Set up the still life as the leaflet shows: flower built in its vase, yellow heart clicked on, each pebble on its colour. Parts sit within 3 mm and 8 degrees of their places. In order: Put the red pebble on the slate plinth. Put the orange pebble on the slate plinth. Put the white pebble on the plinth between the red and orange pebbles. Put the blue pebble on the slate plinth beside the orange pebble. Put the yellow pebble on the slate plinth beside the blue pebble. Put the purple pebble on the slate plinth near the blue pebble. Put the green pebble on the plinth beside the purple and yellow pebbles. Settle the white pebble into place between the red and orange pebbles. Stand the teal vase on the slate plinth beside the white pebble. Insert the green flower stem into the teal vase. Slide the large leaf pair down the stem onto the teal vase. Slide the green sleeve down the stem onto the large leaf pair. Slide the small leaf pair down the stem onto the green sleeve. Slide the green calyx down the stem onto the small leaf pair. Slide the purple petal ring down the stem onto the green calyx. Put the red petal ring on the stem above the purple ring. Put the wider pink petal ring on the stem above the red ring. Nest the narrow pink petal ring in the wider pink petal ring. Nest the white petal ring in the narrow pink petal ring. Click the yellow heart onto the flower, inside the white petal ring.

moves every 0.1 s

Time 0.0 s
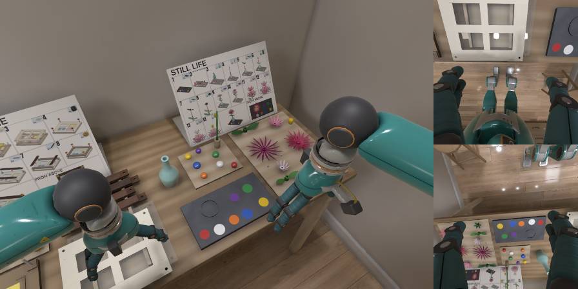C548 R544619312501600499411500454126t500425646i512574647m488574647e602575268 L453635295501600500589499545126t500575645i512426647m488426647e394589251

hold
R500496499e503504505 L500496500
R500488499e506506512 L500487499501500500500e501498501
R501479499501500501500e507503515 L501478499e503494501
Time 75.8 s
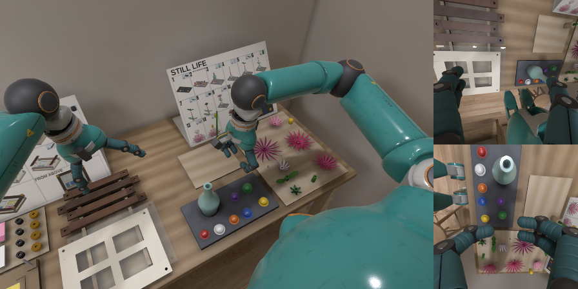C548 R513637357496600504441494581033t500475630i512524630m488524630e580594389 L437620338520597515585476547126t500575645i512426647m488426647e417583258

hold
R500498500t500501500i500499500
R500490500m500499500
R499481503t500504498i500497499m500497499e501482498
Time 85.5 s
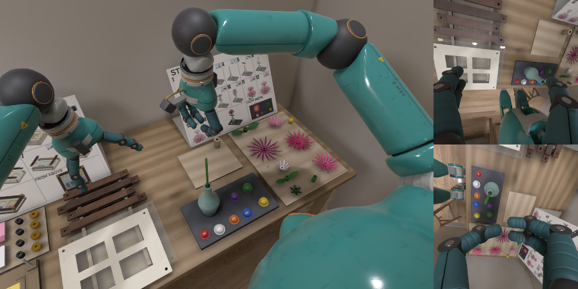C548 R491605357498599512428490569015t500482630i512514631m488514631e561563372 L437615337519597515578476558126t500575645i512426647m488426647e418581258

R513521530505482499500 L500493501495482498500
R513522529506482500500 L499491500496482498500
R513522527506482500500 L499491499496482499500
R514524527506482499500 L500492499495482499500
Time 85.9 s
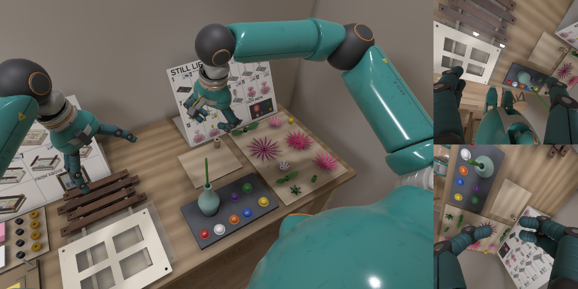C548 R496614370495598519412486546038t500472629i512527631m488527631e570568379 L437612338518597513559479578126t500575645i512426647m488426647e418579260

R513524528506482499500 L500493499495482498500
R513524528506482500500 L499493499496482498500
R513524528505482500500 L498492499496482498500
R513523528505482500500 L498492499496483498500
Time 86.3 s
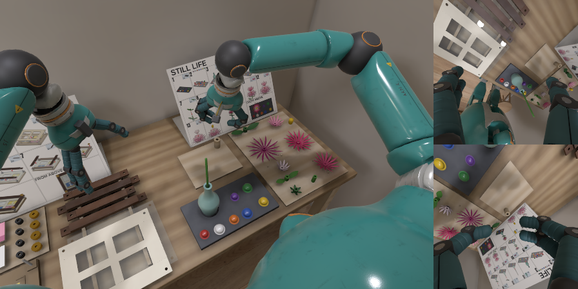C548 R502625382489596525403484520039t500472629i512527631m488527631e581575385 L436608337518598511535483592126t500575645i512426647m488426647e419578261

R513524528506482500500 L499492499495483499500
R513524528506482499500 L498493499495482499500
R513523528506482499500 L497493499496482498500
R513523527506482500500 L497493498496482498500
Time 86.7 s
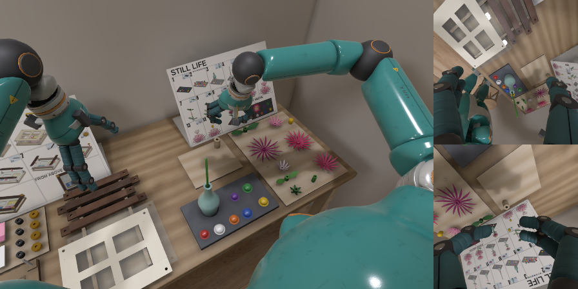C548 R508635394483594529402485492039t500472629i512527631m488527631e591582389 L435605337518598509509489599126t500575645i512426647m488426647e420576262

R513524527505482500500 L497493497495482498500
R514524528505481500500 L498493498495483499500e503492501
R514524529506482500500 L498493498496483499500
R513524528506482499500 L497493498496482498500
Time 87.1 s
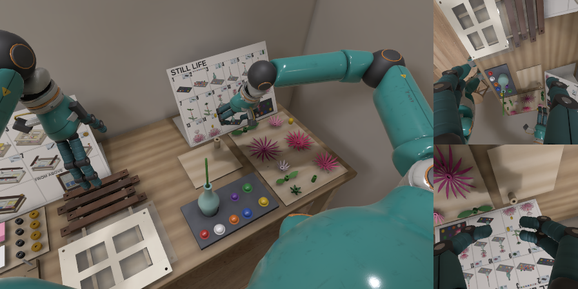C548 R514645406475592530408486464039t500472629i512527631m488527631e603589390 L434602336518598507483496598126t500575645i512426647m488426647e421574263

R513523528506482499500 L497493498496483498500
R513523528506482500500 L498496499497490499500
R514524528506482500500 L500499500499497500500
R513525528506482500500 L500500500
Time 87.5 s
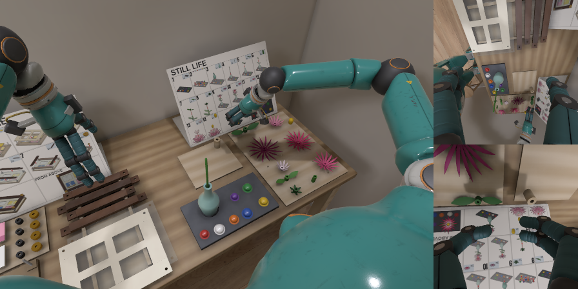C548 R519655418467590530421491440039t500472629i512527631m488527631e612595390 L434600335519598507467500594126t500575645i512426647m488426647e421573263

R513525527506482500500
R512526526506482499500
R512527524506482499500
R509525518505485500500
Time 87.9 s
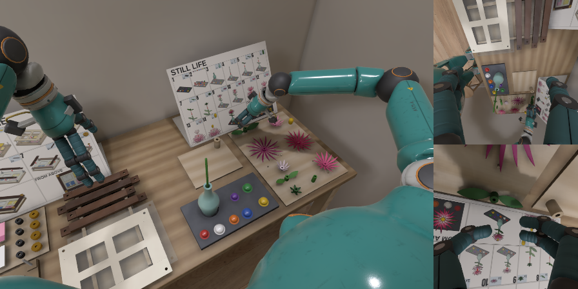C548 R524667429460588527440498420039t500472629i512527631m488527631e617601389 L434600335519598507467500594126t500575645i512426647m488426647e421573263

R506520511503489500500
R502511505502493500500
R500504501
hold
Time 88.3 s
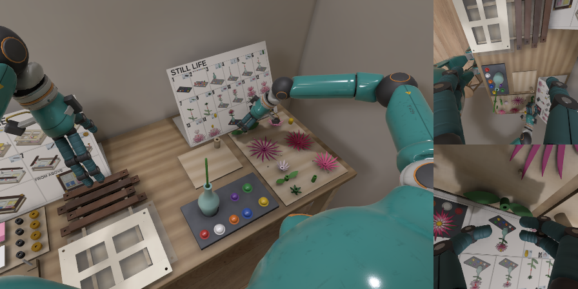C548 R526672432457587526449500414039t500472629i512527631m488527631e618604389 L434600335519598507467500594126t500575645i512426647m488426647e421573263

hold
hold
R500509500t500507500i500495500m500495500
R500518500e494506501
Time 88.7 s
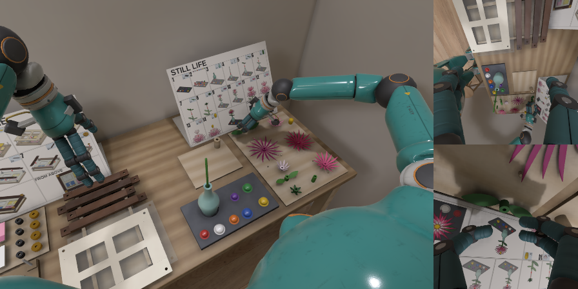C548 R526675432457587526449500414034t500475629i512525631m488525631e618605389 L434600335519598507467500594126t500575645i512426647m488426647e421573263

R500522500i500495500m500495500
R500518501i500495500m500495500
R500514499i500495500m500495500
Rt500501500i500495500m500495500
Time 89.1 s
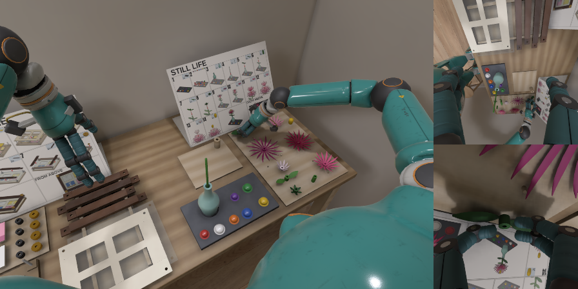C548 R526682432457587526449500414024t500479629i512519631m488519631e616608389 L434600335519598507467500594126t500575645i512426647m488426647e421573263

Rt500502500i500495500m500495500
Rt500503500i500495500m500495500
Rt500504500i500495500m500495500
Rt500504500i500495500m500495500
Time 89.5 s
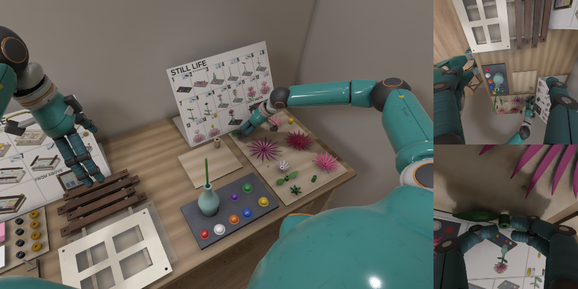C548 R526682432457587526449500414015t500482629i512514631m488514631e616608389 L434600335519598507467500594126t500575645i512426647m488426647e421573263

Rt500504500i500495500m500495500
Rt500504500i500495500m500495500
Rt500499500i500500499m500495500
Rm500495500
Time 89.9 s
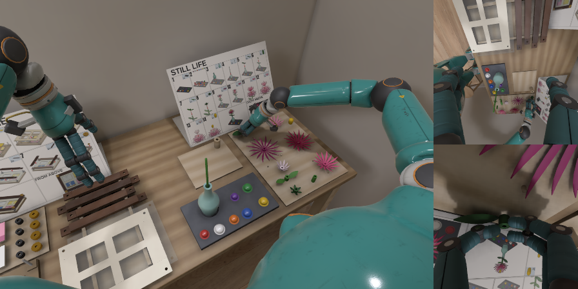C548 R526681432457587526449500414009t500483630i512511631m488508631e616608389 L434600335519598507467500594126t500575645i512426647m488426647e421573263

Rt500501499i500498499m500500499
Rt500504499i500497500m500500499
Rt500504499i500497500m500500499
Rt500502499i500499499m500499500
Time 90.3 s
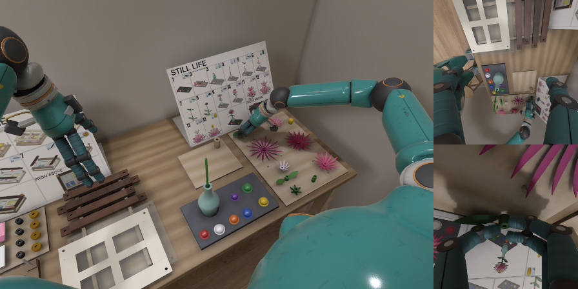C548 R526681432457587526449500414008t500484630i512512631m488507630e616608389 L434600335519598507467500594126t500575645i512426647m488426647e421573263

Rt500503498i500497498m500498500
hold
Rt500504499
Ri500496498
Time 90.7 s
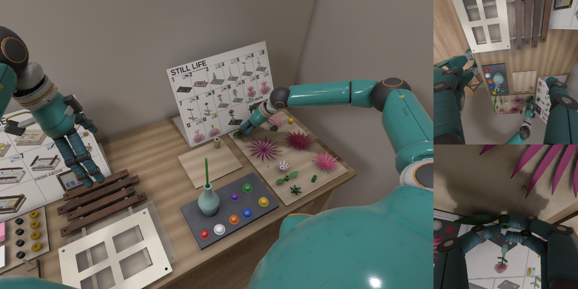C548 R526681432457587526449500414007t500485630i512512631m488506630e616608389 L434600335519598507467500594126t500575645i512426647m488426647e421573263

hold
hold
R500496500
R500492500
R500490501
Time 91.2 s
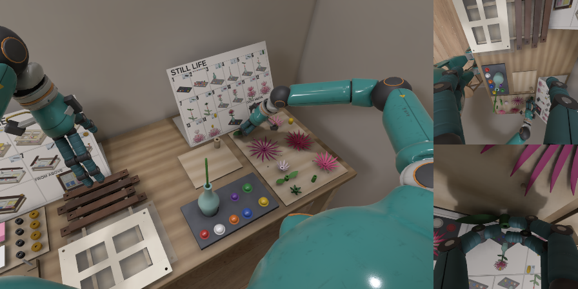C548 R526680432457587526449500414007t500485630i512512631m488506630e616607389 L434600335519598507467500594126t500575645i512426647m488426647e421573263

R500491501
R500495500
hold
hold
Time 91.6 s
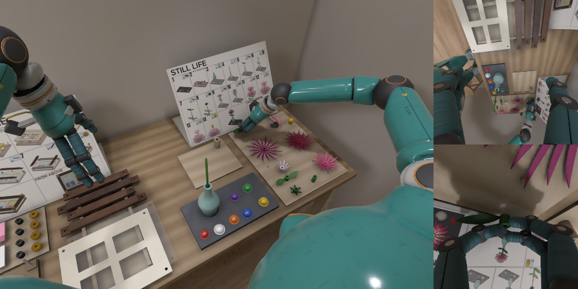C548 R526677432457587526449500414007t500485630i512512631m488506630e617606389 L434600335519598507467500594126t500575645i512426647m488426647e421573263

hold
R500492500
R500483500500501500500
R499471499500502500500
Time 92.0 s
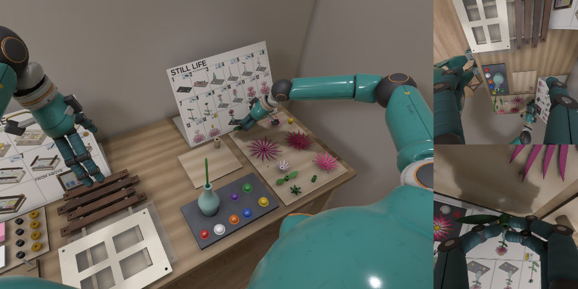C548 R526673432457587526448500415007t500485630i512512631m488506630e617604389 L434600335519598507467500594126t500575645i512426647m488426647e421573263

R499462498
R497454496500502500500
R497451493e502474498
R495449489500502500500
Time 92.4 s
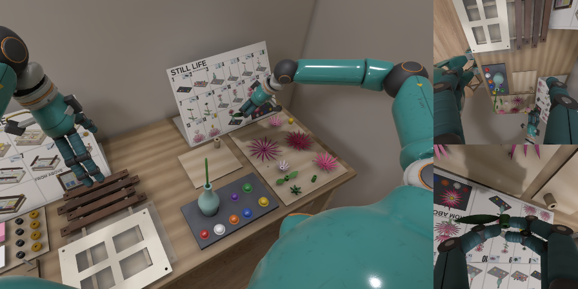C548 R525653430458586527446500416007t500485630i512512631m488506630e619595388 L434600335519598507467500594126t500575645i512426647m488426647e421573263

R493451485500503500500
R491454479
R488458474499502499500
R485465466500502499500
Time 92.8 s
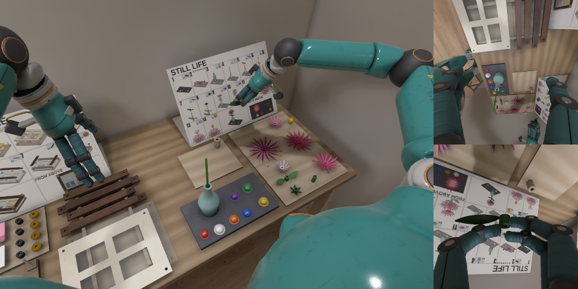C548 R520633420460587529443500418007t500485630i512512631m488506630e618587387 L434600335519598507467500594126t500575645i512426647m488426647e421573263

R482473460500502500500
R481481456500503500500e485486500
R481485454e481486500
R480487453500502500500e478487500
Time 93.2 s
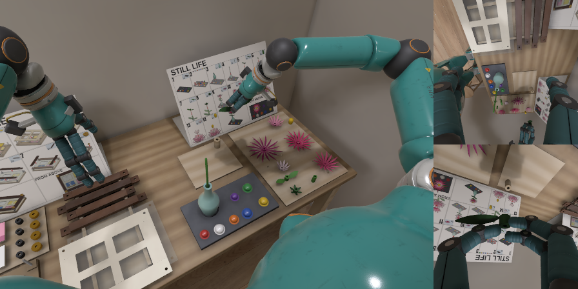C548 R512625401461587531440501420007t500485630i512512631m488506630e611580387 L434600335519598507467500594126t500575645i512426647m488426647e421573263

R480487453500502500500e474486499
R480487452499502500500
R480487453499502500500
R480487453500502500500
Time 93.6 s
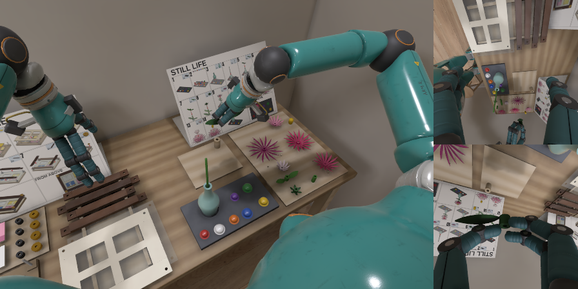C548 R503620381462587532437501422007t500485630i512512631m488506630e598575387 L434600335519598507467500594126t500575645i512426647m488426647e421573263

R480487453500502500500
R480487453499502500500
R481488453499502500500e462481485
R483491457500502500500
